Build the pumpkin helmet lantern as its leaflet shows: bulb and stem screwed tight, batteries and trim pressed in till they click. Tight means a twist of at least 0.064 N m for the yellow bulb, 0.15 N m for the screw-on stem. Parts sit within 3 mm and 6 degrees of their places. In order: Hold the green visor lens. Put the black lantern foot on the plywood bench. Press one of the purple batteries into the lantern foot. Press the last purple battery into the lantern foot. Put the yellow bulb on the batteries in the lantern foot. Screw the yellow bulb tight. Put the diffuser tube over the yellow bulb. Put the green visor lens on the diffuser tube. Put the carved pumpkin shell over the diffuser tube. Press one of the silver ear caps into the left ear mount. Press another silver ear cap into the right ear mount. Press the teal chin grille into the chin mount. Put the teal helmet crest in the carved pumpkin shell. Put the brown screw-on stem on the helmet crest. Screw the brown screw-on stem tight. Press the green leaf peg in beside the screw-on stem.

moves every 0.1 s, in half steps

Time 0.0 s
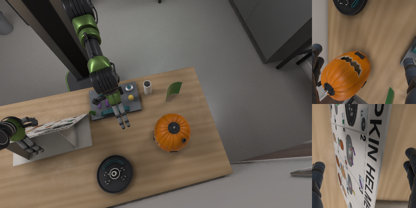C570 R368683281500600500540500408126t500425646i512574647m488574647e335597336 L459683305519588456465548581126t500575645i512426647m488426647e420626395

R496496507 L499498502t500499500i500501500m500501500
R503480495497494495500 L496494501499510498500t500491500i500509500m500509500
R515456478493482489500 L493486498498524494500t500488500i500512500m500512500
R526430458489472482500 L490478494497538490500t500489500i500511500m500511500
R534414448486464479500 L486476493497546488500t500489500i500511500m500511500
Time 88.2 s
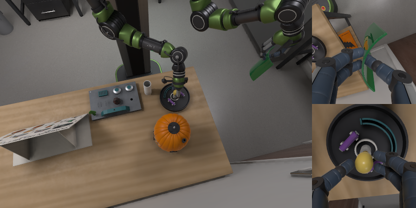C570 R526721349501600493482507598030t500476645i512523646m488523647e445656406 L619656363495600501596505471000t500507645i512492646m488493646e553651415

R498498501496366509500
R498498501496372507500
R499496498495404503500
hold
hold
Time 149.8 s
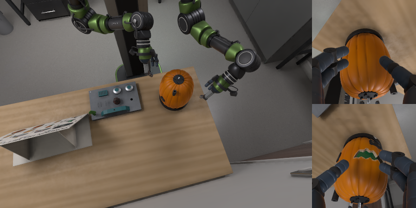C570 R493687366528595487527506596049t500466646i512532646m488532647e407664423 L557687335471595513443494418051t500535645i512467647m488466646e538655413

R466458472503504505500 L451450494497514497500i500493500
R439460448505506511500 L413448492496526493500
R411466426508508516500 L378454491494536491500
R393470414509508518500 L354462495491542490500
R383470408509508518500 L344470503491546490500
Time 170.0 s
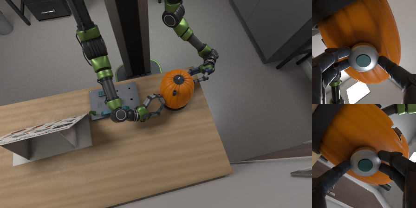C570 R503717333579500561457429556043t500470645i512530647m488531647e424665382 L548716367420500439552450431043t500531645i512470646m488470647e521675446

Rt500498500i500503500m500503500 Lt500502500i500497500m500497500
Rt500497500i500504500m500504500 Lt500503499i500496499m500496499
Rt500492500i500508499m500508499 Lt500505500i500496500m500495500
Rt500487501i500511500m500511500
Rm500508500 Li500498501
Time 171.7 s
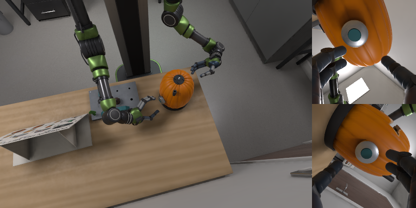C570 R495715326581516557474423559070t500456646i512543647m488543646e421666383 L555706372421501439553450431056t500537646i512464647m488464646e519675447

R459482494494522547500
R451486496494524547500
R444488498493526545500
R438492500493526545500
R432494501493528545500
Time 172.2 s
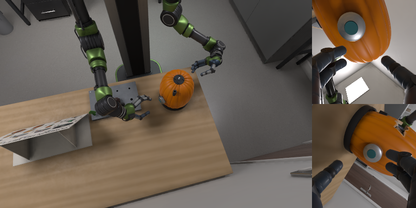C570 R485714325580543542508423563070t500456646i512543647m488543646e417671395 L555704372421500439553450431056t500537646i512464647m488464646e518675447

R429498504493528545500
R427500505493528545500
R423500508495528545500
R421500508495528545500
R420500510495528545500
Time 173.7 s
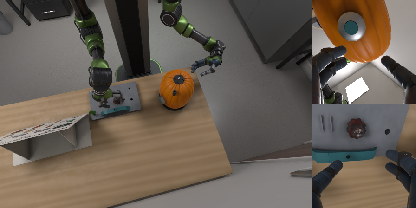C570 R440714330526597501589476539070t500456646i512543647m488543646e412675415 L555704372421500439553450431056t500537646i512464647m488464646e518675447

R431474522488530542500
R435468521486530541500
R446468516486526533500
R463476510
hold
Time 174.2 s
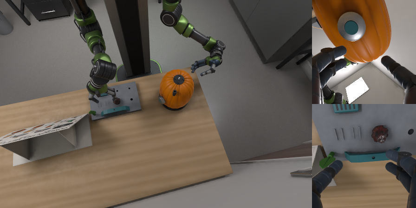C570 R429709333504599490597499525070t500456646i512543647m488543646e411675419 L555704372421500439553450431056t500537646i512464647m488464646e518675447

hold
hold
hold
hold
B496499500
B484495500
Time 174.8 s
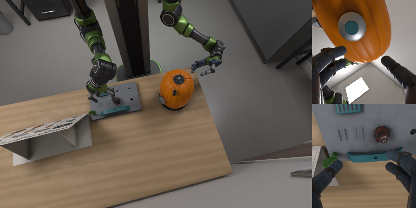C570 R429709333503600490597500524070t500456646i512543647m488543646e410675419 L555704373421500439553450431056t500537646i512464647m488464646e517675448

B469489500
B457485501
B454484501
B460487501
R501502498 B475492500
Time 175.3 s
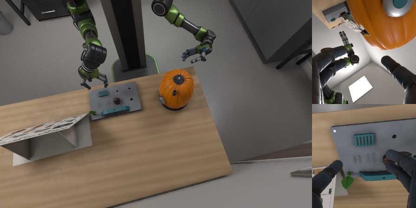C570 R416708354503599489597499524070t500456646i512543647m488543646e399675437 L542703393421500439553449432056t500537646i512464647m488464646e506675465

hold
hold
hold
hold
hold
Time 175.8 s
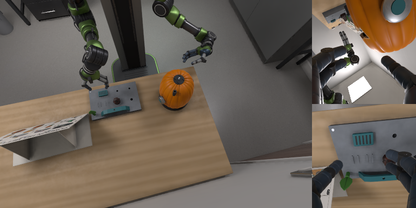C570 R418709351503600491597500524070t500456646i512543647m488543646e399675438 L544704391421500439553450431056t500537646i512464647m488464646e506675467

hold
hold
hold
hold
hold
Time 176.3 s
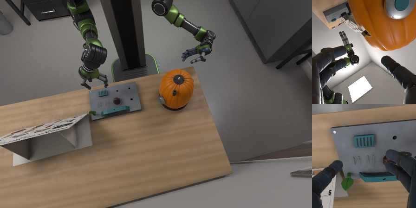C570 R417709352503599490597500524070t500456646i512543647m488543646e399675438 L543704392421500439553450431056t500537646i512464647m488464646e506675467

hold
hold
R497520505
R500542506
R499558504
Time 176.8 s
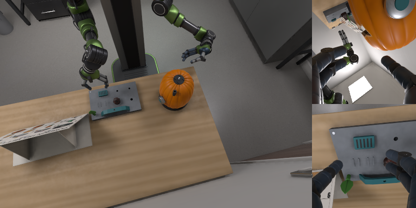C570 R417712353503599490597500524070t500456646i512543647m488543646e398675439 L543704392421500439553450431056t500537646i512464647m488464646e506675467

R499558504
R499540502
hold
hold
hold
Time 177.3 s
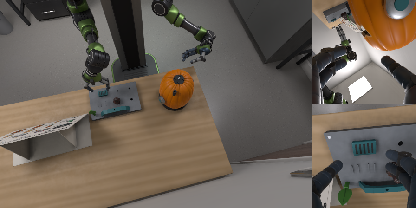C570 R417718353503599490597500524070t500456646i512543647m488543646e398675441 L543704392421500439553450431056t500537646i512464647m488464646e506675467

hold
R499500502
hold
hold
R499500502
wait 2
R500524500498500501500
R500546500
R501562502
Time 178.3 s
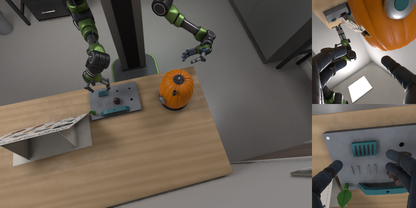C570 R417721353503599490597500524070t500456646i512543647m488543646e397675441 L543704392421500439553450431056t500537646i512464647m488464646e506675467

R501560502
R501550502
R499540502
R498530501
R498522501
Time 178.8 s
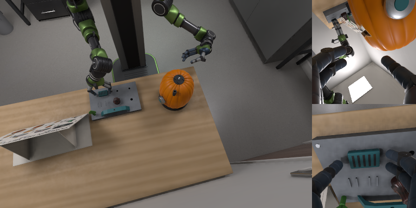C570 R417731353503599490597500524070t500456646i512543647m488543646e397675442 L543704392421500439553450431056t500537646i512464647m488464646e506675467

R498512501
hold
R499504502
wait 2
Rt500505500i500495500m500495500 Lt500497500i500502500m500502500
R499504502 L498498499501502498500t500488498i500509499m500508499
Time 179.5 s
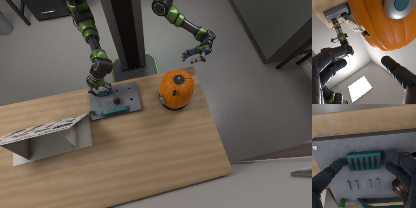C570 R417732353503599490597499524069t500456646i512543647m488543646e397675442 L543704392421500439553450431055t500537646i512464647m488464646e506675467

Rm500495500 L493494489505510488500t500497500i500503500m500502500
Rt500505500i500495500m500495500 L488488476509518477500t500487497i500510498m500510498
Rt500505500i500495500m500495500 L485478467512524468500t500503500i500499500m500499500
R496504501t500505500i500499500m500495500 L486472462513524462500
Rt500505499m500495500 L489464459514522457500t500507501m500496501
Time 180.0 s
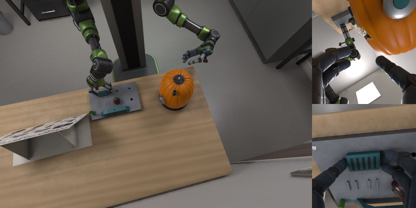C570 R418732353503599490597499524057t500464646i512542646m488535646e397675442 L542702388416514448538448424043t500530645i512470646m488470646e508675466

Rt500505499m500495500 L491458459513520455500m500498501
Rt500501500m500499500 L491452459513518453500
R499500502t500510498i500490500m500492499 L491448459510518452500
R499486502t500520495i500482499m500484497 L489448459510516452500
R501470502500502500500t500527491i500476497m500478495 L487446460510516452500
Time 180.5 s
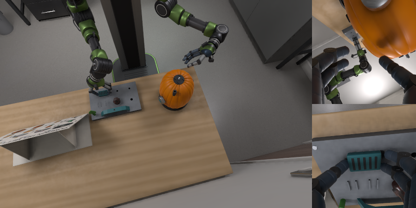C570 R417732353503599490597499524050t500468645i512537646m488534647e397675442 L540694380419543461512447416048t500533645i512468646m488468647e511675463

R509454504500506492500i500482497m500477494 L484446463510516452500
R520448505499512482500t500527491i500482496m500474493 L482446463510516452500
R533456508500518469500t500526492 L480448464510514452500
R542470510500522461500m500473493 L478452462510514452500
R549482512502524454500 L475454461510514452500
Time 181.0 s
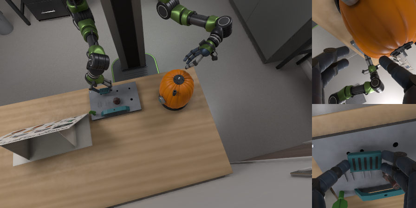C570 R422724354514598489598488517048t500470644i512535646m488534647e397675442 L537686373433569473487453412048t500533645i512468646m488468647e514675459

R553490513502526452500 L473456460512514451500
R556494516503526450500 L473458460512514451500
R558496518506526451500 L472460458513514453500
R561498519508524450500 L470464456513516453500
R563498521510524450500 L469464454513514453500
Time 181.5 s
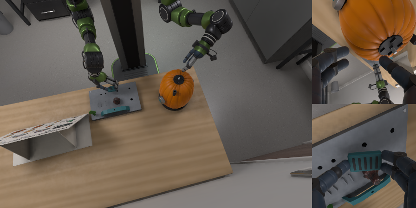C570 R433723356542590487591458500048t500470644i512535646m488534647e396675444 L533679365456589485466468411048t500533645i512468646m488468647e517673451

R566500522510524450500 L469466452512514451500
R566500522512524449500 L468466450512514451500
R566500524514524451500 L466468447512516451500
R567500526516524450500 L466472447513516453500
R567498528517524452500 L467492453510514460500
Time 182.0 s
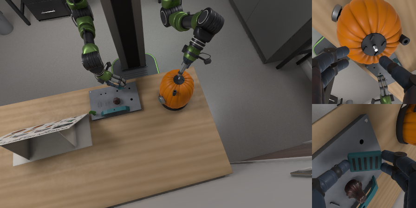C570 R446723360566573485571432482048t500470644i512535646m488534647e395675448 L528673356485599496450490414048t500533645i512468646m488468647e517670438

R567498528517524452500 L473512461506510467500
R566498530519522454500 L482520478
R564498531521522453500 L491514490501504489500
R562496531521522453500
R561496529523524455500
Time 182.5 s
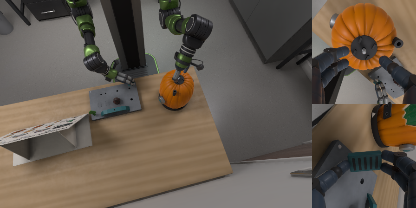C570 R459722365583553481544418464048t500470644i512535646m488534647e394675452 L525675351499600500446500416048t500533645i512468646m488468647e515669433

R559496530523524455500
R558496530526524456500
R553494530526524456500
R551496530526524456500 L499500502
R547496529526524458500
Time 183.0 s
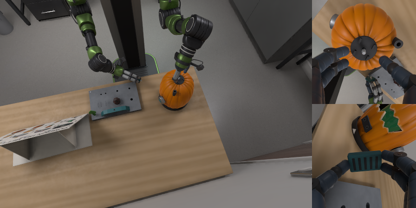C570 R471721371591532474513417446048t500470644i512535646m488534647e392674455 L525675350500600500445500416048t500533645i512468646m488468647e515669433

R544498528528524458500
R541498524529524459500
R540500525529524459500
R535502524529526461500
R533502522531526461500
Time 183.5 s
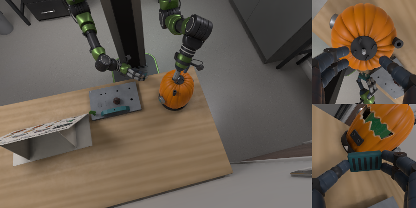C570 R479721375592513463482429432048t500470644i512535646m488534647e389674458 L525676351500600500445500416048t500533645i512468646m488468647e515669433

R530504521532528463500
R527506518530528463500
R525510516530530465500
R524514514531530467500
R524516514531532467500
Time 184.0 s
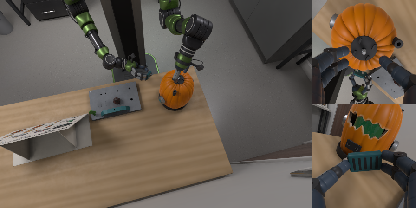C570 R485722378585501447454452425048t500470644i512535646m488534647e386673458 L525676351500600500445500416048t500533645i512468646m488468647e515669433

R526518512531534469500
R532516512532534471500
R542514512532536473500t500525493m500473492
R560506517535534474500
R574502522537532476500
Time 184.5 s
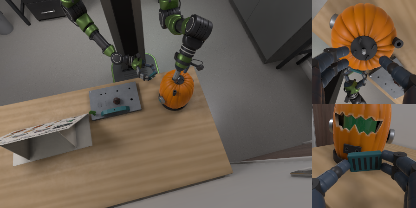C570 R491724379571498429431478431048t500469645i512535646m488534646e384674452 L525676351500600500445500416048t500533645i512468646m488468647e515669433

R569510527541526481500
R553522528542522487500
R530522521533514493500
hold
hold
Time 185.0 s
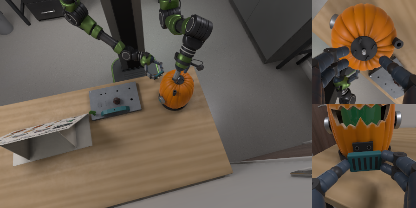C570 R501727383561510421421499439048t500469645i512535646m488534646e387675446 L525676351499600500445500416048t500533645i512468646m488468647e515669433

hold
hold
hold
L500514500
L502528499499500498500
L502540501
